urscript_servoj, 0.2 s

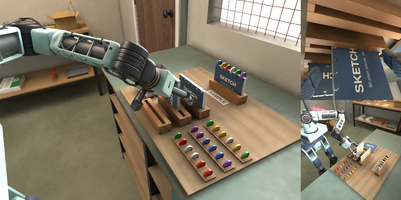R joints -60 97 -81 128 144 87 85, 574 47 85, 63 24 -73, -40 92 -4, 117. Torso joints 432. Base. Camera 212 -377 457, 45 70 -56, 81 -58 -7
servoj([-1.0502, 1.7005, -1.4076, 2.2270, 2.5197, 1.5237, 1.4873])
rq_move(38)
set_torso([0.432])
set_base([0.000, 0.000, 0.0000])

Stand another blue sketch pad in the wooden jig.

servoj([-0.8510, 1.6193, -1.4103, 2.1258, 2.3703, 1.7045, 1.1860])
rq_move(86)
